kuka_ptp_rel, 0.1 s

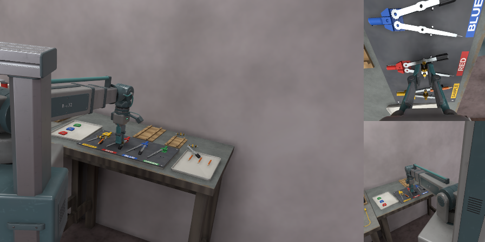R joints 29 85 68 68 0 -85 87, 570 -287 37, 0 0 -100, -90 43 0, 15. Torso joints 606. Base. Camera -797 -334 607, 94 -16 -31, -12 -98 13

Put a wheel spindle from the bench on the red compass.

GRIP(9.9)
